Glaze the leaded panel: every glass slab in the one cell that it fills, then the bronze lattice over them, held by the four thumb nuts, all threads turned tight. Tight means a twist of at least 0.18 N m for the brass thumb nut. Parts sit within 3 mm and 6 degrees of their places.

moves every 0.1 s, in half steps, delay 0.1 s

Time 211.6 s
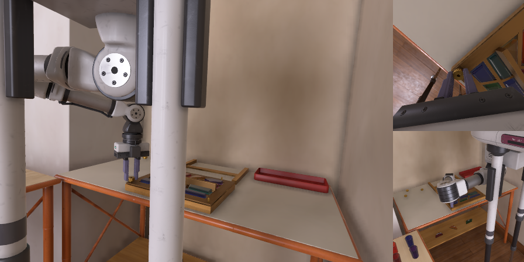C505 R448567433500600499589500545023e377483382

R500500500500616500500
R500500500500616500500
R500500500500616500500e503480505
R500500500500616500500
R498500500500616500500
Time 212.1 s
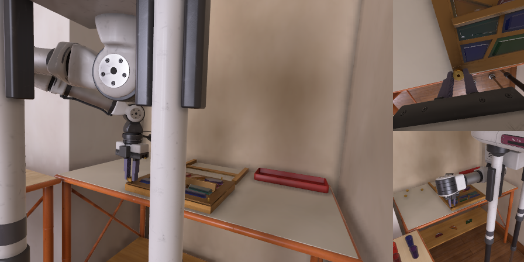C505 R448567433500600500583500445023e378476384

R498500500500616500500
R498500500500616500500
R498500500500618500500
R498500500500618500500
R498500500500616500500e507484506
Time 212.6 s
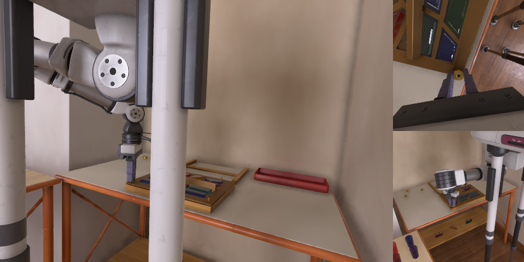C505 R448567433501600500492500400023e380470386

R498500500500616500500
R500500502500616500500
R500500502500616500500
R500500502500616500500
R500500502500616500500
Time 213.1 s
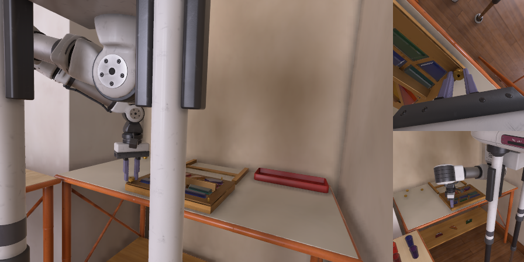C505 R448567433501600500410500457023e382464388

R500500502500616500500e505488505
R500500502500616500500
R500500502500608500500
R500500502500570500500
hold
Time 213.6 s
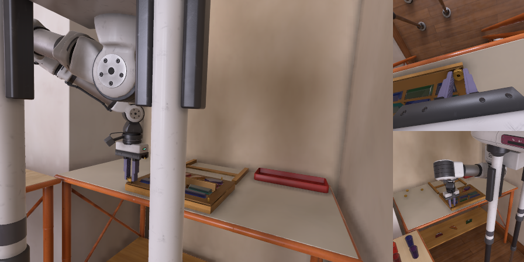C505 R448567433500600500415501553023e384460390

R500500502500504500500
hold
R500500502500500500511
hold
hold
hold
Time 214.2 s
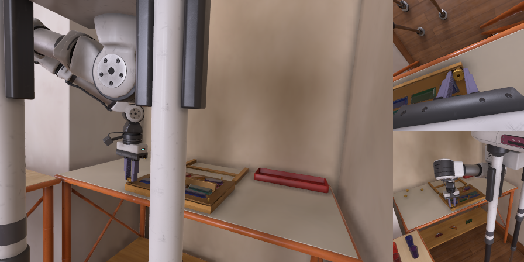C505 R448567433500600500418500558033e384459390

R502500499500492500500
R502500499500452500500
R500500500500410500500
R500500500500388500500
R500500500500384500500e490522491
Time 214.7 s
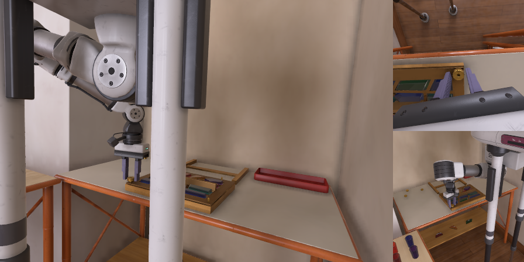C505 R448567433500600500402500518034e384461390

R500500500500384500500
R500500500500384500500
R498500500500384500500
R500500500500384500500
R500500500500384500500
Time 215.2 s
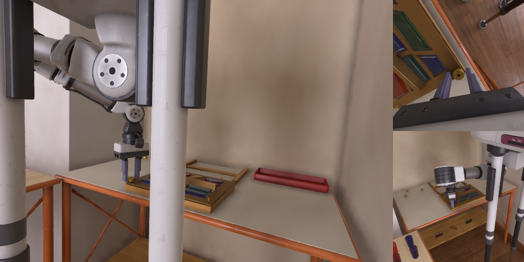C505 R448567433501600500436500423034e381465388

R500500500500384500500e494526492
R500500500500384500500
R500500500500384500500
R500502500500384500500
R500502500500384500500e492528490
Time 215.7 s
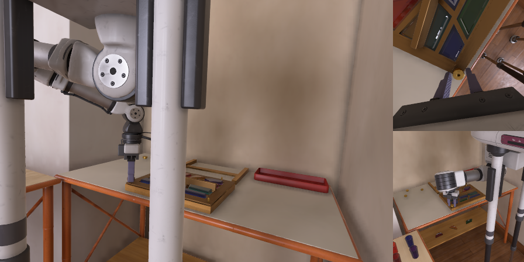C505 R448567433501600499536499407034e379471386

R500500500500384500500
R500500500500384500500
R500500500500384502500
R500500500500384502500
R500500500500384500500e494534488
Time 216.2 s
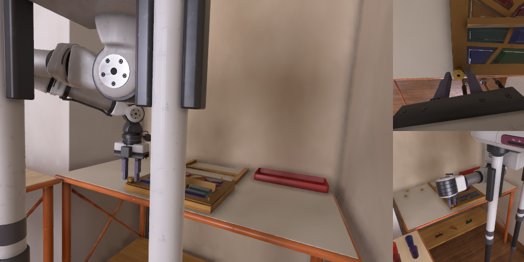C505 R448567433500600499599500485034e378478383

R500500500500384500500
R500500500500384500500
R500500500500384500500
R500500500500382500500
R500500500500384502500
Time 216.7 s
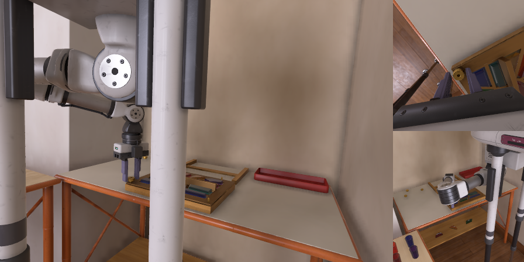C505 R448567433501600499562500579034e377486381

R500500500500384502500e499534494
R500500500500392500466
R500500500500430500500
hold
R500500500500496500500
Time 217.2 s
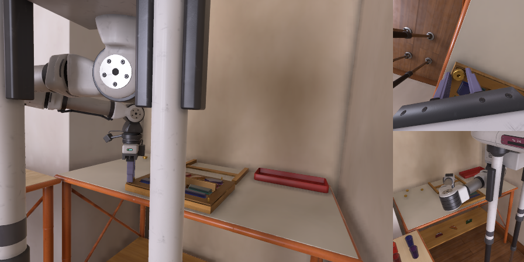C505 R448567433501600499483501598034e376493378

hold
hold
R500500500500508500500
R500500500500546500500
R500500500500590500500
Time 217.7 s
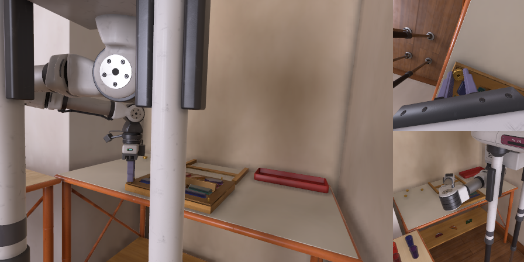C505 R448567433501600499488501599023e376493379

R500500500500612500500
R500500500500616500500
R500500500500616500500e502472509
R500500500500616500500
R500502500500616500500
